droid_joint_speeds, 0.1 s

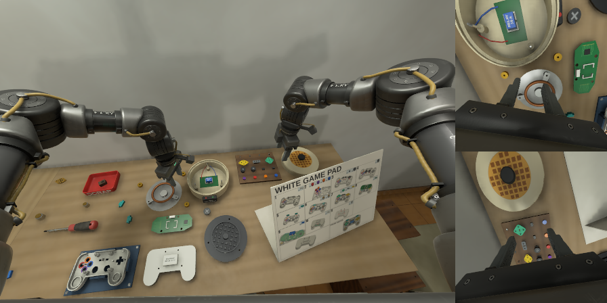R joints 98 20 -123 73 -63 14 49, 636 -257 134, 0 0 -100, -99 -11 0, 64. L joints 90 27 -113 97 -66 -4 52, 536 190 98, 0 0 -100, -95 31 0, 44. Torso joints 802. Base. Camera 155 -26 699, 65 0 -76, -1 -100 -2

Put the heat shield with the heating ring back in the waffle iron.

[0.01, 0.00, 0.00, -0.01, -0.01, 0.01, -0.01, 0.42, -0.07, 0.42, 0.01, 0.09, 0.03, -0.01, 1.07, 0.60, -0.006, 0.000, 0.000, 0.00]
